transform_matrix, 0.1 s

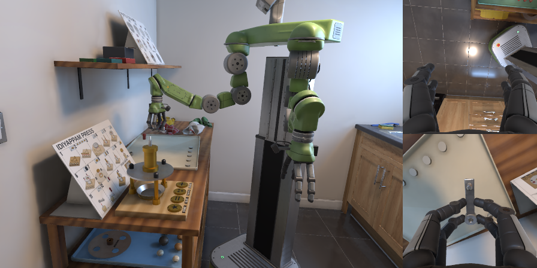R 435 -412 1038, 0 -1 -100, 93 38 0, 10, tips 18 -12 146, 18 14 146, -18 18 146, -18 -15 146. L 358 410 1027, 0 0 -100, -61 -79 0, 126, tips 18 74 147, 18 -74 146, -18 -74 147, -18 74 147. Base. Camera 1027 808 1378, -57 -78 -26, -81 58 4
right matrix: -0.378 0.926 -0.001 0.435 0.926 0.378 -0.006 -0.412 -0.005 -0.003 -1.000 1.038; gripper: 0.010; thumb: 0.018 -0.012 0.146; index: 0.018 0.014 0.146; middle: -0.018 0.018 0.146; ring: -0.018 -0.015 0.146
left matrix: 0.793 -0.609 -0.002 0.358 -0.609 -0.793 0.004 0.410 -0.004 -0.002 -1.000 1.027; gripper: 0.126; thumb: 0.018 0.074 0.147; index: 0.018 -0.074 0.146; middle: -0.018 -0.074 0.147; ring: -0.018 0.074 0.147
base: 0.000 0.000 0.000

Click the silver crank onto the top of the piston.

right matrix: -0.533 0.846 0.004 0.454 0.846 0.533 0.001 -0.383 -0.002 0.004 -1.000 1.049; gripper: 0.000; thumb: 0.018 0.011 0.134; index: 0.018 -0.018 0.127; middle: -0.018 -0.017 0.128; ring: -0.018 0.020 0.127
left matrix: 0.793 -0.609 -0.002 0.357 -0.609 -0.793 0.003 0.410 -0.003 -0.001 -1.000 1.027; thumb: 0.018 0.074 0.146; index: 0.018 -0.075 0.146
